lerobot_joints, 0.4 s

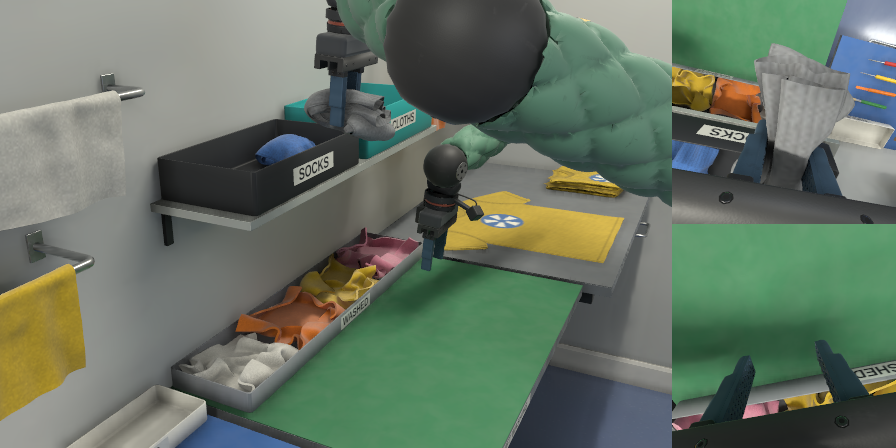R joints 94 44 -107 117 80 -74 74, 688 -145 103, 9 0 -100, 0 100 0, 60. L joints 128 52 -107 111 112 -92 57, 691 246 481, 9 0 -100, 0 100 0, 29. Torso joints 652. Base. Camera 206 1148 684, 46 -82 -34, -88 -48 -1
{"right_j1.pos": 94.4, "right_j2.pos": 44.4, "right_j3.pos": -107.5, "right_j4.pos": 117.3, "right_j5.pos": 80.3, "right_j6.pos": -74.2, "right_j7.pos": 74.5, "right_grip.pos": 55, "left_j1.pos": 128.0, "left_j2.pos": 51.6, "left_j3.pos": -106.6, "left_j4.pos": 111.1, "left_j5.pos": 111.8, "left_j6.pos": -91.8, "left_j7.pos": 56.8, "left_grip.pos": 26, "t1.pos": 651.5, "forward.pos": 0.0, "left.pos": 0.0, "turn_left.pos": 0.0}

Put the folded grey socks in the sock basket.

{"right_j1.pos": 94.4, "right_j2.pos": 44.4, "right_j3.pos": -107.5, "right_j4.pos": 117.3, "right_j5.pos": 80.3, "right_j6.pos": -74.3, "right_j7.pos": 74.4, "right_grip.pos": 55, "left_j1.pos": 128.2, "left_j2.pos": 51.5, "left_j3.pos": -106.7, "left_j4.pos": 110.8, "left_j5.pos": 111.9, "left_j6.pos": -92.0, "left_j7.pos": 56.6, "left_grip.pos": 26, "t1.pos": 650.9, "forward.pos": 0.0, "left.pos": -0.1, "turn_left.pos": 0.0}
